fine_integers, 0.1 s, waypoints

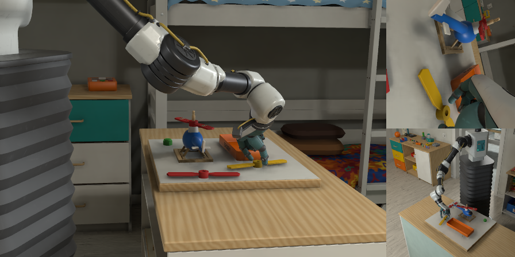R 436 -521 47, 40 -25 -88, 53 85 0, 24, tips 15 19 124, 15 74 125, 7 43 72, -10 40 62, -21 39 57. Base. Camera -952 -856 419, 92 35 -20, 36 -93 2
43582,-52087,4679,7415,25629,-1772,2429,1464,1938,12410,1495,7386,12510,669,4347,7231,-996,4046,6235,-2144,3929,5740,0,0,0

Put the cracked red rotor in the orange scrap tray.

43682,-51428,7505,7409,25637,-1769,2472,1478,1862,12415,1497,7390,12508,569,4319,7347,-996,4046,6435,-2144,3929,5940,12,-2,0
